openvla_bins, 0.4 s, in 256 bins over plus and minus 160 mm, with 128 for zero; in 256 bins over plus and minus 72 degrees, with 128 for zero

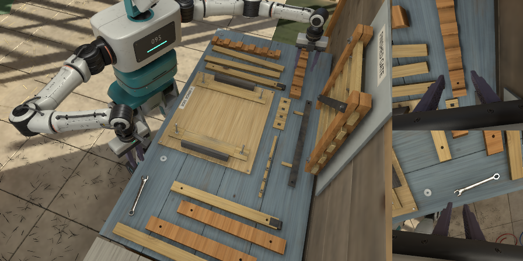R -220 112 1022, 0 59 81, -71 57 -41, 26. L 528 -312 1344, 6 61 79, 94 24 -26, 65. Base. Camera 1023, 0 -58 -81

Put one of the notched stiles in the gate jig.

128 128 128 128 128 128 53 139 126 172 128 128 128 130 128 128 128
